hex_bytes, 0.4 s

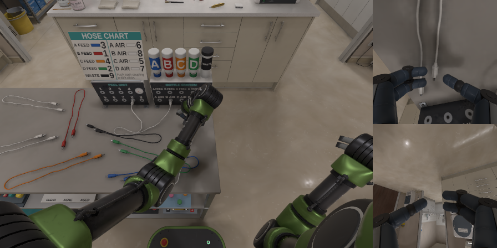R 583 554 303, 32 72 61, -91 6 41, 26, tips 0 -22 130, 12 21 131, -12 21 131. L 23 684 496, 4 100 9, -92 0 40, 27, tips 0 23 130, 12 -21 131, -12 -21 130. Base. Head 0 54. Camera 1566, 0 81 58, 100 0 0

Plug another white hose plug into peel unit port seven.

800800800800800800CAF80080080080080080080080080081C80091F80080581EE4580077E7BE80086A7D580086E7D1800800800800800
